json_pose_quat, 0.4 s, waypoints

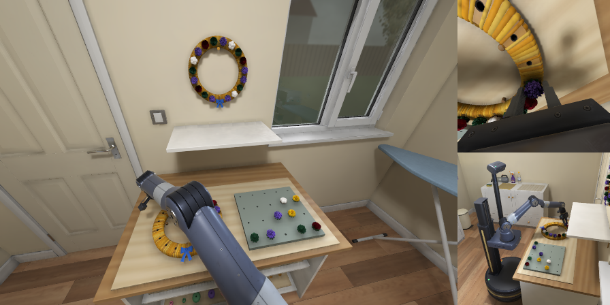R 633 351 64, 30 -14 -94, 40 92 0, 38. Base. Head -10 30. Camera 31 139 691, 85 -15 -50, -17 -98 0
{"arm": {"position": [0.633, 0.351, 0.064], "rotation": [0.165, 0.202, 0.965, -0.035], "gripper": 0.038}, "base": [0.000, 0.000, 0.000], "head": [-0.175, 0.524]}

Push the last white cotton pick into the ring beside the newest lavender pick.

{"arm": {"position": [0.632, 0.344, 0.095], "rotation": [0.169, 0.198, 0.965, -0.034], "gripper": 0.046}}
